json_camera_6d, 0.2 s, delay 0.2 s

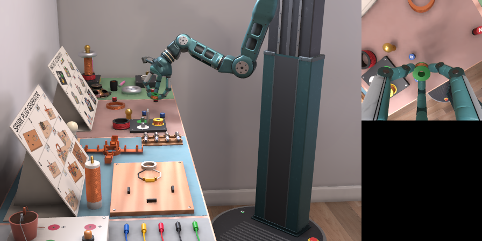R -106 -110 2175, -25 90 35, 86 4 51, 33, tips 0 -25 152, 21 12 151, -21 12 152. Base. Camera 1470, 1 -95 -31
{"arm": {"position": [-0.106, -0.110, 2.175], "rotation": [-0.446, -0.425, 0.788, 0.861, 0.037, 0.508], "gripper": 0.033, "thumb": [0.000, -0.025, 0.152], "index": [0.021, 0.012, 0.151], "middle": [-0.021, 0.012, 0.152]}, "base": [0.000, 0.000, 0.000]}

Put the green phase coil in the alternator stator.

{"arm": {"position": [-0.123, -0.101, 2.125], "rotation": [-0.660, -0.425, 0.620, 0.695, -0.031, 0.719], "gripper": 0.018, "thumb": [0.000, -0.014, 0.147], "index": [0.007, 0.004, 0.145], "middle": [-0.006, 0.004, 0.145]}, "base": [0.000, 0.000, 0.000]}
